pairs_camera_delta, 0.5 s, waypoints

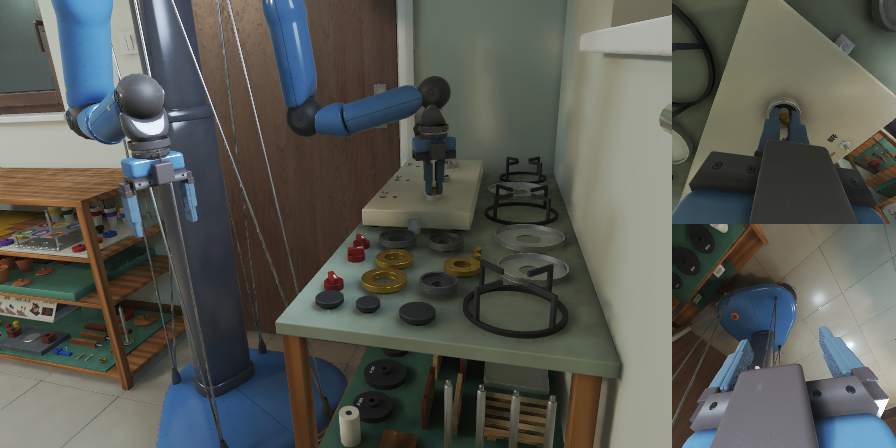R -315 -4 870, 7 94 32, -73 27 -63, 94. L 239 -89 1157, 7 94 32, -100 7 -2, 15. Base. Camera 384, -7 -94 -32

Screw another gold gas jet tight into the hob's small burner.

R: position x=+1 y=+0 z=+0 | L: position x=+1 y=-1 z=+0 rotation rx=+0.0 ry=-0.5 rz=-0.3 grip=+15 | base forward=+0 left=+0 turn_left=+0.0
